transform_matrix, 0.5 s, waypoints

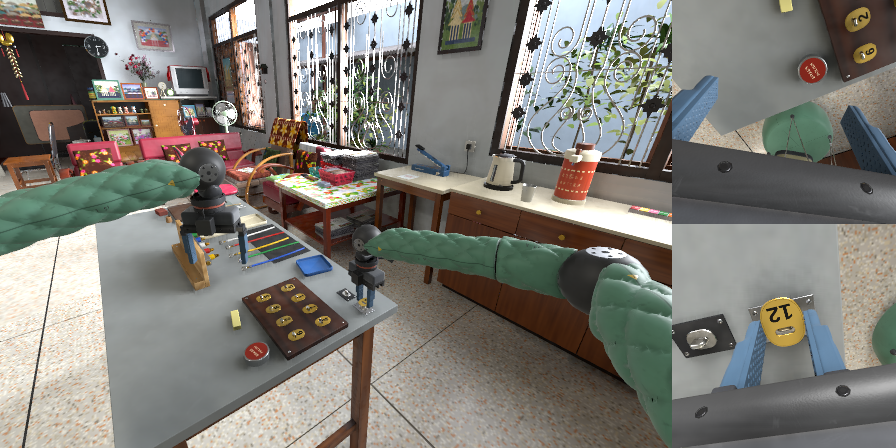R 920 -80 30, 0 0 -100, -78 -62 0, 35. L 764 282 268, 0 0 -100, 0 -100 0, 110. Camera 158 3 617, 92 1 -40, 1 -100 0
right matrix: 0.620 -0.785 -0.002 0.920 -0.785 -0.620 -0.005 -0.080 0.003 0.005 -1.000 0.030; gripper: 0.035
left matrix: 1.000 0.000 -0.002 0.764 0.000 -1.000 0.000 0.282 -0.002 0.000 -1.000 0.268; gripper: 0.110

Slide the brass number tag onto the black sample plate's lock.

right matrix: 0.606 -0.795 0.004 0.949 -0.795 -0.606 -0.005 -0.056 0.007 0.000 -1.000 0.045; gripper: 0.027
left matrix: 1.000 0.001 -0.001 0.764 0.001 -1.000 0.001 0.282 -0.001 -0.001 -1.000 0.268
